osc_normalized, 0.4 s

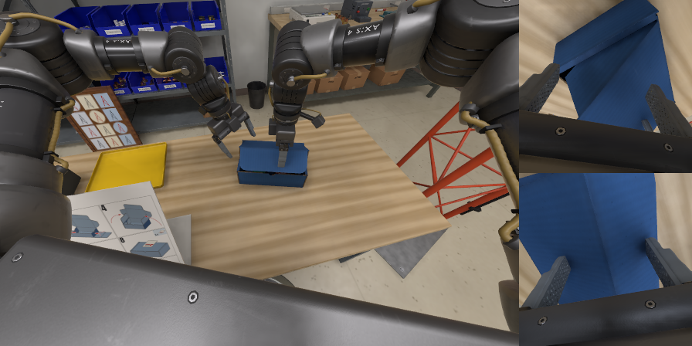R 514 10 152, -5 -1 -100, -99 -10 5, 89. L 538 151 144, 3 -34 -94, 80 -55 23, 102. Base. Head 10 54. Camera 123 13 559, 59 10 -80, 17 -98 0

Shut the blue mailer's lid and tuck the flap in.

[0.029, 0.006, -0.025, 0.028, -0.183, -0.002, -0.41, -0.110, 0.221, 0.210, 0.071, -0.065, -0.204, -0.55, 0.000, 0.000, 0.000, 0.000, 0.000]
